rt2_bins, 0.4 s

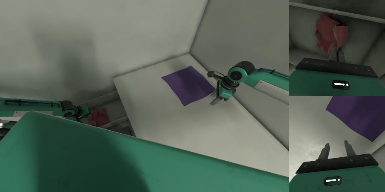R 547 -269 916, -4 5 -100, 99 -12 -5, 50. L 343 467 700, 21 -15 -97, -60 76 -25, 4. Base. Head 14 57. Camera 122 18 1480, 52 13 -84, 24 -97 0

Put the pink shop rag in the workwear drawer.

0 128 128 128 128 128 128 138 119 139 108 129 130 128 255 128 128 128 128 128
